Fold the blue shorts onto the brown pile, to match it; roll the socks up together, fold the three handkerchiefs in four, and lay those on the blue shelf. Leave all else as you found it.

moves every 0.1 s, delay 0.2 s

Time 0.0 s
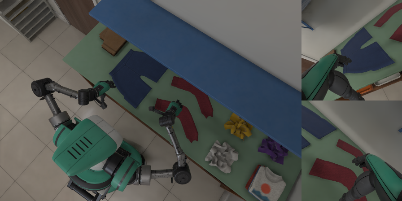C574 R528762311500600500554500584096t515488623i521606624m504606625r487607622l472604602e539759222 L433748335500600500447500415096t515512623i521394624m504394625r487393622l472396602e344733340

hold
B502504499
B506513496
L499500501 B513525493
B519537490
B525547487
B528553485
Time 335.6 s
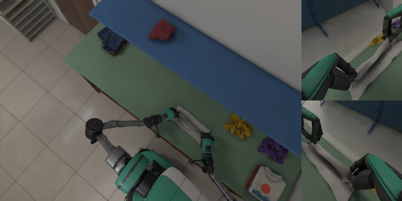C574 R584794276506576565511435575000t518549621i521561627m504545624r488547622l473549609e623764154 L542794310561576522430565471000t514452620i523448626m505446625r487453622l472451609e419740281

hold
hold
hold
R501500502498499500500 L502500502500500502500
R502500503496499500500 L503500505499501503500
R503500505494499501500 L505500507498501506500
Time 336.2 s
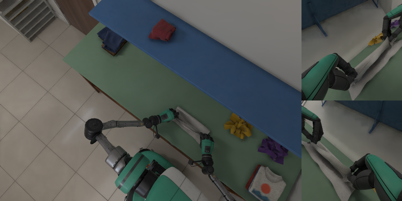C574 R583795275506577564510436576000t518549621i521561627m504545624r488547622l473549609e623764153 L541795309561577521429564471000t514452620i523448626m505446625r487453622l472451609e418739281

R504500506493499501500 L506500508498501507500
R504499507492499501500 L507499508498501507500
R504500506491499501500 L507498507497501507500
R503500505491499500500 L507498507498500507500
R503499504492500500500 L506499506498500508500
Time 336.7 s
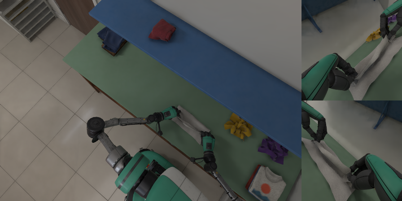C574 R585795278503584554510446583000t518549621i521561627m504545624r488547622l473549609e625760157 L544796312552584517422555470000t514452620i523448626m505446625r487453622l472451609e421741283

R502499504492500500500 L504500504498500508500
R502499503493500500500 L503499503498501507500
R501499502495499500500 L502500502499501505500
R501500501496500500500 L501500501499500504500t506472483
L501500500
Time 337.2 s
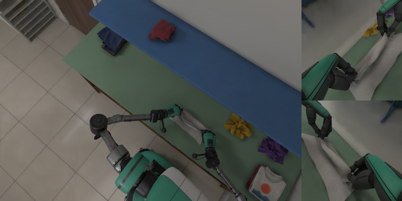C574 R586796279502591542509458590000t518549621i521561627m504544624r488547622l473549609e627755164 L546795315540591513415542469000t514452620i523448626m505446625r487453622l472451609e426738288

hold
hold
hold
R500499500499500500500t501524486i498475489m501495496r500502500l499502501 L500499500500500501500t505477486i496523489m500509495r500497500l500498500
R500499500498500500500t499504497i499490495m500509500r500508501l498507501 L499499500500500502500t503496497i498505497m499498498r500492500l498491501
R500499499497500500500t496479503i498508498m500522502r499520502l498519501 L499498500499500503500t501520504i499487500m499485500r498474502l499479501
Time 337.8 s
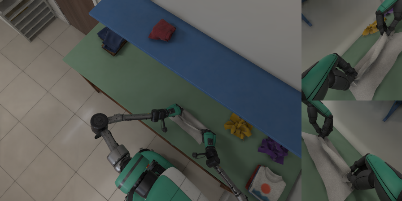C574 R586796279502592540510460591000t519549621i521561627m504544624r488547622l473549609e627755165 L547796315539591512414540469000t514452620i523448626m505446625r487453622l472451609e427738288

R500498498496500499500t495470504i497513499m500524503r500521500l500522500 L498498499499500504500t501529504i499480500m500485500r499472501l500478500
R499498498495500500500t496467504i499515499m501520501l501515500 L498498499499500505500t502532504i498480499m501483500r501482499
R499498498495500500500t499484501i500508500m500513500r501509499l501508499 L498499499499500505500t500516501i499488499m500491500l501491499
R500498497495500500500t500496500m500506500r500506500l501505499 L498498499499500505500t500504500i500496499m500496500r501500499l501495499
R499499497495500500500r500504500l501504499 L497499499498499505500
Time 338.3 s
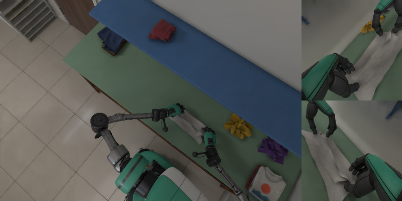C574 R586795279502594534510466594038t515520624i521574625m504570625r487570622l472572610e627753166 L546795314532594511412534468038t515480624i521427626m504427625r487425622l472427610e427737289

R499499497494500500500i500499500 L497499498498499505500
R500499496495500500500 L496499498498500505500
R500499496495500500500 L496499498499500505500
R500499496496500500500 L496499499499500504500
R499499497497500500500 L497499499499500503500
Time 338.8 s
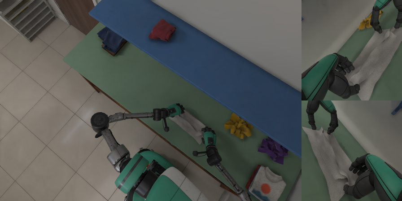C574 R586795276502597524510476596041t515519624i521574625m504574625r488575622l473577609e628750168 L543795314523597508409524467041t515481624i521425625m504426625r488425622l472423609e428736289

R499500497498500500500e501495501 L498499499499500502500
L499500499
hold
hold
hold
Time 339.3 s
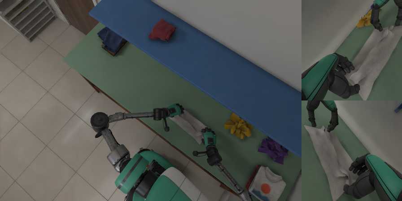C574 R585795275502598521510479597041t515519624i521574625m504574625r488575622l473577609e628749169 L542795313520598507408521467041t515481624i521425625m504426625r488425622l472423609e428736289

R499498502499502500500 L501499500500499501500t500497500i500502500m500502500r500503500l500504500
R498497503498504500500 L501499500499498502500t500495500i500504500m500504500r500505500l500506500
R496496506497507501500 L503499500499497502500i500504500m500504500r500505500
R495496507497509501500 L503500501499496503500t500496500i500504500m500504500
R494497508496509501500 L504500501499496503500t500496500i500502500m500501500r500502500
R495498508496509500500 L504500502499496504500t501485496i500507498m500503499
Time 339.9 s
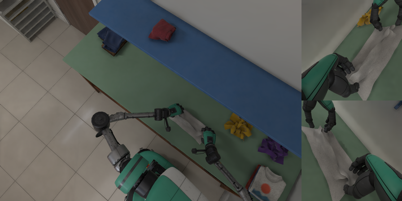C574 R584794277503598518517482597041t515519624i521574625m504574625r488575622l473577609e628749172 L543795313517598507409519463032t515477624i521429625m504430625r488430622l472429609e429736290

R495498509496510500500 L505500502498496504500t500499500i500501500m500500501
R495499509496510501500 L505501502498496504500t501492498i500505499m500503499
R495503510495509502500 L505504503497495505500t499507502i500498501m500500501
R495506510494508502500 L505506504497495506500i500498501
R496507508494507501500 L505506504497496506500
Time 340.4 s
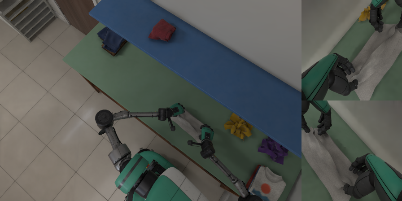C574 R582793281503599510534489594041t515519624i521574625m504574625r488575622l473577609e625750183 L545795314510599505411511456019t516468623i521435624m504433625r488431622l472429609e434737293

R498507505495506501500 L504504502498496505500e513497507
R500507503496504501500e497499508
R500505501497502502500 L500499500500499501500
R501502500 L499499500
hold
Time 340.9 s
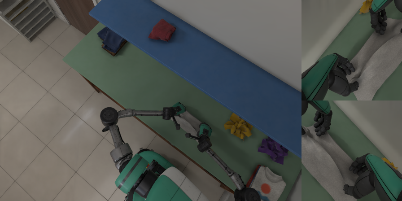C574 R581797284501600501543499590041t515519624i521574625m504574625r488575622l473577609e621751192 L547798315502600501413502450027t515474624i521432626m504432626r488431622l472429609e440736296

hold
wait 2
R500500500 L500501500
R500501500
R500502500 L500502500
L500502500
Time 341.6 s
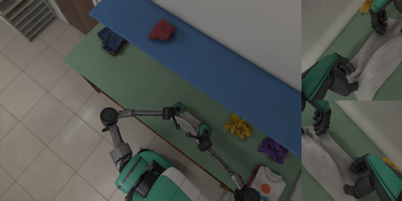C574 R581798284500600500544500590041t515519624i521574625m504574625r488575622l473577609e621751192 L547798315502600501413502450027t515474624i521432626m504432626r488431622l472429609e440736296

R500502500 L500502499
L500502499
R500502500 Lt501501500
hold
hold
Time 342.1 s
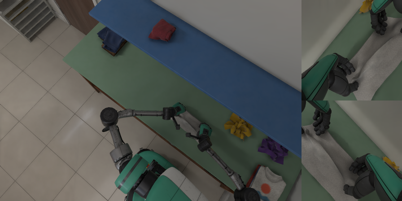C574 R581799284500600500543500590040t515519624i521574625m504574625r488575622l473577609e621752192 L547798315502600501413502450027t514474624i521432626m504432626r488431622l472429609e440736296

L501499500
Rt500501500 L502497500
L504497501
L505498502
L503502501
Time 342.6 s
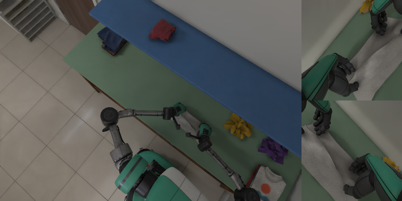C574 R581799284500600500544500590040t515519624i521574625m504574625r488575622l473577609e621752192 L547798315502600501413502450028t515475624i521432626m504432626r488431622l472429609e441736296

L501504500
hold
L500502500
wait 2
Rt500501501i500501501 Lt500500501
hold
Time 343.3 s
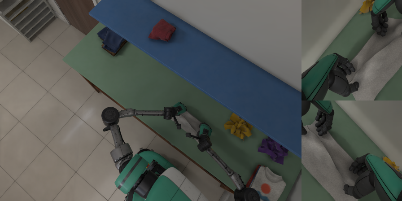C574 R581798284500600500544500590040t515519625i521574626m504574625r488575622l473577609e621752192 L548798316502600501413502450028t515475624i521432626m504432626r488431622l472429609e442737297

hold
Rt500501500
Ri501500500
Ri501500499
hold
Rt500500499
R500502500i499500500 Lt500500499
Rt500498499i499502500m500502500r500502500l500502500 L499502500t500502499i500498500m500498500r500498500l500499500
R500502498500498499500t500491500i499508500m500509500r500508500l500508500 Lt500508500i500493500m500493500r500493500l500493500
R500502497500496499500t500485500i500513500m500515500r500512500l500512500 L498501499500499500500t500516500i500488500m500488500r500488500l500488500
R501501496500496500500t500484500i500514500m500516500 L497501498t500519500i500489500m500489500r500489500l501491500
R501502495500495500500t500486500i500508500m500512500 L497502498500498500500t500516499r500493500l501495500
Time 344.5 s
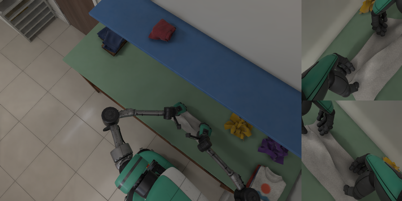C574 R581799283500600500542500591048t515516624i521579625m504579625r488580622l472582609e621752192 L548798316502600501413502450035t515478624i521427626m504427626r488427622l472425609e442737297

R501502495500495500500i500501500 L497502499t500511499l500497500
R501501495500495500500i500498500 L497501499
R501501495500495500500t499508500i500496500m500499500r500497500l500497500 L497501499500499501500t499503500m500499500
R501502495500495500500t499522499i500491500m500493500 L497502499500498501500t499494501i500503500m500502500r500504500l500504500
R501502495501495500500t500534496i500485500m500489500 L497502498499498500500t500481500i500508499m500506499r500506500l500506500
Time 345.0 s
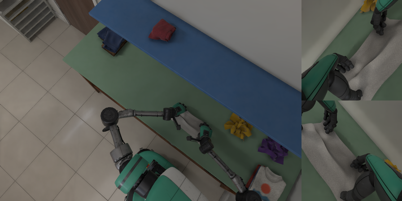C574 R581799281500600500534499594074t516502624i521588625m504593625r487587622l473589609e623751189 L547798315502600501415502448063t516496623i521419626m504418626r488418622l473416609e441737297

R502502496501495500500t501534494i500485499m500488499r500497500l500498500 L497502498t501470497i499514498m500509498
Rt501520496i500489498m500489499r500492500l500493500 L499502500500499500500t502473496i499513498m500509498r500505500l500505500
Rt499482503i500505500m500497501r500496500l500497500 L500502501t501485498m500507500r500508500l500508500
Rt498470505i500516501m500506501r500505500l500505500 Lt500499500i500504500m500507500r500510500l500510500
Rt498473503i500520501m500510501r500508500 Lt499505502m500505501r500509500l500508500
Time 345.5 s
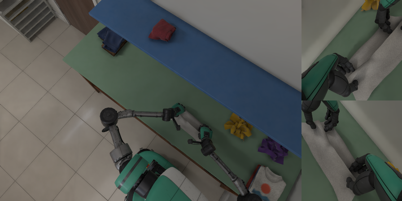C574 R581799280500600502527498596026t517534621i521572624m504578624r488579622l473581609e624751185 L546799314501600501416502446021t516467621i520433624m504428624r488427622l472425609e440737296

Rt499480501i500511500 Lt499506502i501501501m500504501r500507500l500506500
Rt499484500i500501500m500503500l500502500 Ll500504500
Rt499485499i500497500 Lt500504501m500503500r500503500l500504500
Rm500499500 Lm500503500r500503500l500503500
Rt498490499r500501500 Lt499503501
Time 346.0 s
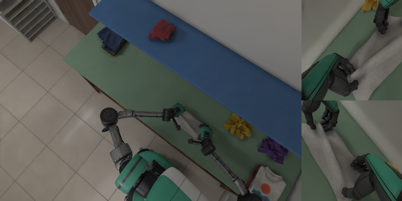C574 R581798280500600501528499596064t516510625i521589625m504588625r488586622l472589609e624751185 L546799314502600501416502446022t516471623i521435625m504432625r488437622l472435609e440737296

Ll500501500
Lt499503501i500500501r500501500l500501500
Rt497495499 Lm500501500l500501500
Lr500501500l500501500
R500502498500499499500t496496500 Li500501500m500502500r500501500l500502500
R502502496500498499500t496497500 Lr500502500
R503502495t496498500 L499501500
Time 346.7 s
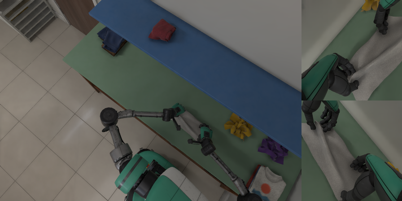C574 R581799280500600501528499596069t516504624i521587625m504587625r487587622l472589609e624751185 L546799314502600501416502446021t517472624i521436625m504435625r488440622l472438609e440737296

R504502495501498500500
R504502495501497500500
R505502495501497499500t494496500 Lt498502500m500501500
R505502495501497499500
R504502495501497499500t493497499
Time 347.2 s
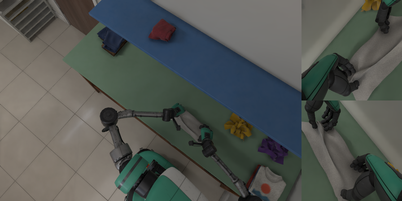C574 R582798278500600502524498597066t517506624i521587625m504587625r487587622l472589609e625751183 L546799314501600501416502446021t517472624i521436625m504436625r488442622l472440609e440737296

R504502495501497500500t494498499
R504502496501497500500t495499499 L500500501
R503502497t496500500
R503502498501499499500
hold
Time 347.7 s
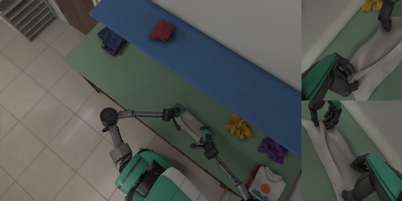C574 R583798276501600504520496598067t514505624i521587625m504587625r487587622l472589609e626750179 L546798314501600501416502446022t516473624i521437625m504437625r488442622l472440609e440737296

R502502499t496499500
Rt496500500
hold
Rt497500500
hold
hold
hold
Rt497500499
L500501500
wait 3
Rt498500500
Rt498501500 L500501500501500499500i500498500m500498500r500496500l500496500
L500501500501500497500i500496500m500495500r500491500l500492500
Rt498501501 L499501499502500496500t499501501i500495500m500495500r500490500l500491500
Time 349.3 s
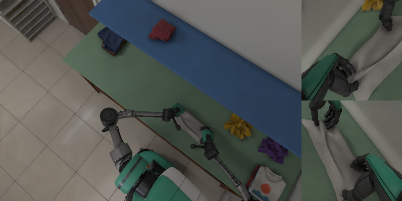C574 R584798276501600504519496598066t514506624i521587625m504587625r487587622l472589609e626750178 L546799314501600501416502446022t516474624i521437625m504437625r488442622l472440609e440737296

L498500499503500496500i500497500l500493500
L498501498503500495500
L497501498503500495500
L495501496503500495500t499503500
L493502494503500496500
